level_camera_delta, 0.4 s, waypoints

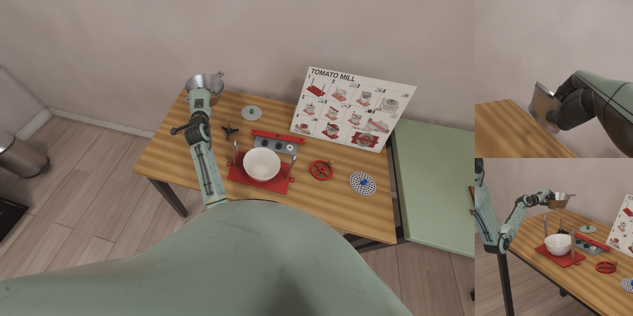R -161 631 672, -2 72 69, -3 -69 72, 0, tips 20 46 148, 27 66 150, 5 64 148, -16 65 146. Camera 801, 0 85 52, 100 0 0

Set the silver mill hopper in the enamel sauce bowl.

R551471427501535499500t499519493i499485494m500498499r500494497
